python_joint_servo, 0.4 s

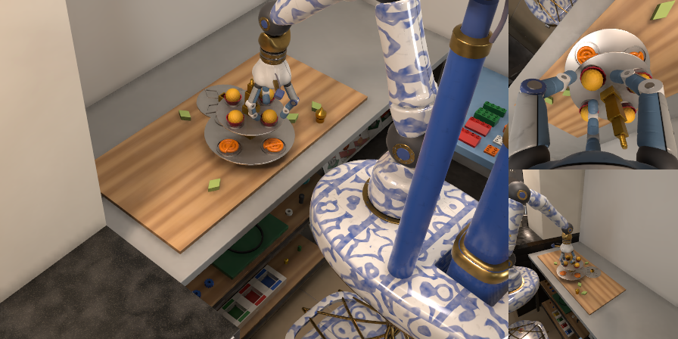R joints -11 14 -7 121 3 45 -23, 432 33 153, 0 0 -100, 90 43 0, 56, tips 0 -36 147, 31 18 147, -31 18 147. Torso joints 530. Base. Camera -419 944 1188, 50 -51 -71, -69 -72 4
arm.servo_j([-0.191, 0.252, -0.119, 2.103, 0.047, 0.786, -0.404])
arm.gripper.move(0.056)
arm.move_thumb(0.000, -0.036, 0.147)
arm.move_index(0.031, 0.018, 0.147)
arm.move_middle(-0.031, 0.018, 0.147)
torso.move(0.530)
base.move(0.000, 0.000, 0.000)

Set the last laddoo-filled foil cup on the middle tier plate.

arm.servo_j([-0.089, 0.283, -0.078, 1.976, 0.034, 0.885, -0.797])
